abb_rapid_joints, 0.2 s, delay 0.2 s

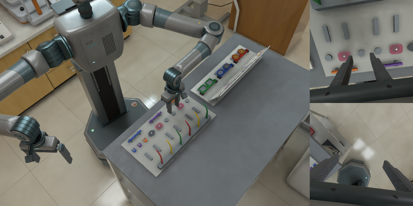R joints 113 73 -98 109 -79 101 -103, 503 -469 266, 0 0 -100, -64 -77 0, 128. L joints 81 40 -91 120 81 -88 91, 504 161 66, 0 0 -100, 17 -99 0, 49. Torso joints 736. Base. Camera 1179 -359 1316, -50 30 -81, 59 80 -7
T_ROB_R: MoveAbsJ [112.6,73.1,-97.7,109.3,-79.1,100.7,-103.2], vmax, fine, tool0;
T_ROB_R: g_MoveTo 128.0;
T_ROB_L: MoveAbsJ [81.0,39.6,-91.1,120.3,80.6,-87.8,90.7], vmax, fine, tool0;
T_ROB_L: g_MoveTo 48.7;
Set_torso [735.7];
Set_base [0.0,0.0,0.0];

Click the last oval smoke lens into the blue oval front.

T_ROB_R: MoveAbsJ [112.5,73.2,-97.7,109.4,-79.1,100.6,-103.2], vmax, fine, tool0;
T_ROB_L: MoveAbsJ [80.8,23.1,-90.7,111.1,80.5,-88.9,97.9], vmax, fine, tool0;
Set_torso [737.2];
Set_base [0.1,0.0,0.0];
